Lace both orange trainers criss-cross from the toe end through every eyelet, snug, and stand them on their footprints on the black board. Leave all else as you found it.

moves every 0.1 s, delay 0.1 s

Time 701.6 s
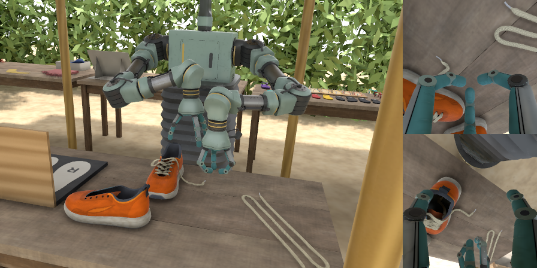C518 R493598539506600494598494483142t500418647i571541647m429541647e425561552 L514614500500600500588500452020t500523633i514492632m486492632e580554525

R478499500498491500500 L492503510500504500500t500495500
R478499499498491500500 L493503510500504500500t500499499i498501499m502501499
R478500499498491500500 L493503509499504500500t500498498i495503497m505503497
R478500499499491500500e478504511 L493503510499504500500t500499500i499500500m501500500
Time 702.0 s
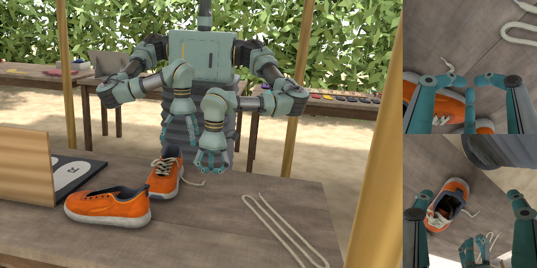C518 R486598539507600493600493494142t500418647i571541647m429541647e418563555 L511616503500600500585500447015t500517632i512493632m487493632e578556525

R478501500499491499500e479505512 L493503510500505500500t500498499i498501499m502501499
R478501500499491499500 L493503510500505500500t500499501i503499502m498499502
R478502500498491499500 L493504509500504500500
R479502500498491500500 L493504509500504500500
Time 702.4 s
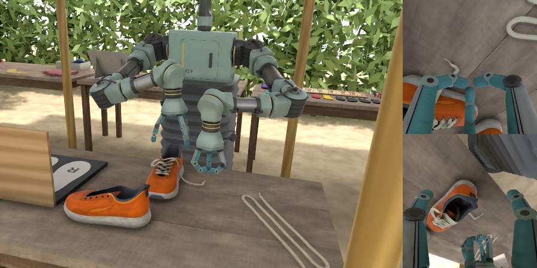C518 R479599539508599493600492504142t500418647i571541647m429541647e411565559 L509617506500600500582500443012t500515632i512493632m489493632e577557525

R479503500498491500500 L493504509500504500500
R479504500498491500500 L493503510500504500500
R479504500498491500500 L493503510500504500500
R479505500498491500500 L493503510500504500500
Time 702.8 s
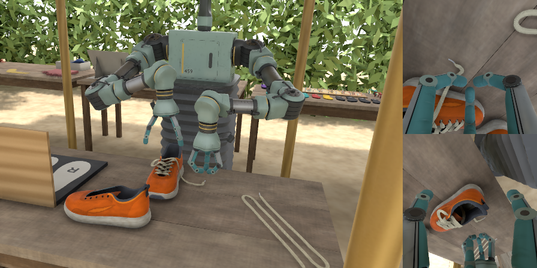C518 R471601538510599491598492515142t500418647i571541647m429541647e405567564 L507619508500600500579500439014t500515632i513493633m488493633e575559525

R479505500498491500500 L493504509500504500500
R480506500498491500500 L493504509500504500500
R480506500498491500500e486509517 L493504509500504500500
R481506499498491500500 L494503509500504500500
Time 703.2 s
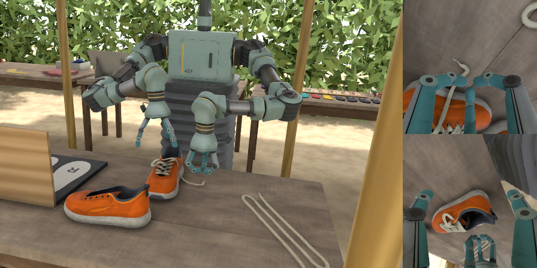C518 R464603538511599490596492526142t500418647i571541647m429541647e400571570 L504621511500600500576500435014t500515632i513493633m488493633e574560525

R485505500499493500500 L496502507500503500500
L498500505
hold
hold
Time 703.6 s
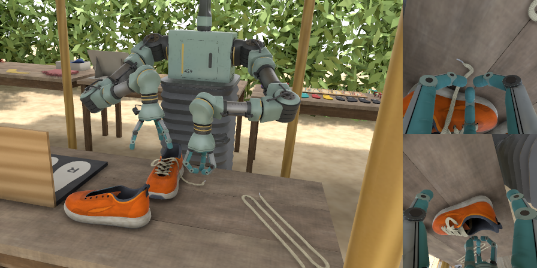C518 R460605538512599490594492533142t500418647i571541647m429541647e397574575 L503622513500600500574500433014t500515632i513493633m488493633e572561526

hold
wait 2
L501517501
L502533502
L502536503500501500500
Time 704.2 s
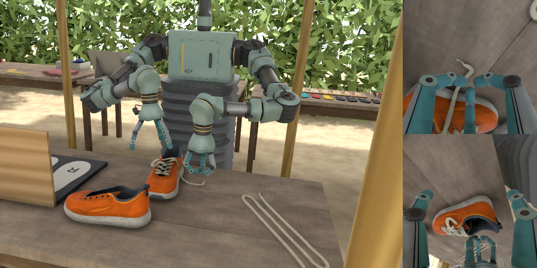C518 R460605538511599490594492533142t500418647i571541647m429541647e397574575 L503624513500600500574500433014t500515632i513493633m488493633e572562526

L501524502
L500512501
L500508501
hold
